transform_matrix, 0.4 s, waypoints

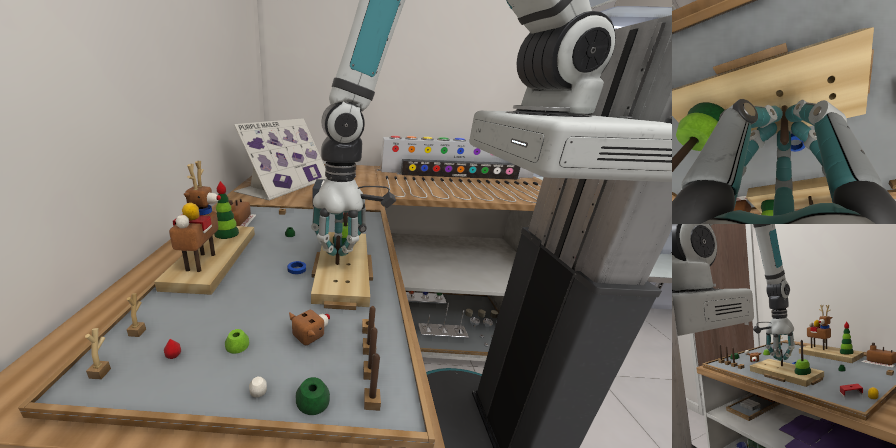R 465 85 948, 0 0 -100, 94 34 0, 18, tips 0 -17 146, 16 -5 146, 10 14 146, -10 14 146, -16 -5 146. Base. Camera 444 677 1249, 4 -92 -39, -100 -6 3
matrix: -0.338 0.941 0.005 0.465 0.941 0.338 -0.001 0.085 -0.003 0.004 -1.000 0.948; gripper: 0.018; thumb: 0.000 -0.017 0.146; index: 0.016 -0.005 0.146; middle: 0.010 0.014 0.146; ring: -0.010 0.014 0.146; little: -0.016 -0.005 0.146
base: 0.000 0.000 0.000

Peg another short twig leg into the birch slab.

matrix: -0.338 0.941 0.005 0.464 0.941 0.338 -0.001 0.088 -0.003 0.004 -1.000 0.978; gripper: 0.020; thumb: 0.000 -0.018 0.146; index: 0.018 -0.005 0.146; ring: -0.011 0.015 0.146; little: -0.017 -0.006 0.147
